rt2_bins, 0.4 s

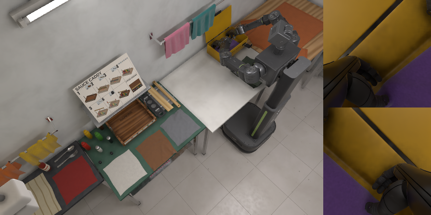R 635 -248 48, 7 0 -100, 100 0 7, 26, tips 13 20 105, 18 59 105, 4 59 105, -10 59 102, -23 61 92. L 635 -81 49, 7 0 -100, -100 0 -7, 27, tips 13 -20 104, 18 -59 105, 4 -59 105, -11 -59 102, -23 -61 92. Base. Camera -378 1196 1821, 43 -23 -87, -63 -77 -10

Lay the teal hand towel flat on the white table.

0 129 128 140 128 127 128 173 128 128 128 128 128 128 128 128 128 128 128 128 128 128 128 128 128 139 128 127 128 171 128 128 128 128 128 128 128 128 128 128 128 128 128 128 128 128 128 128
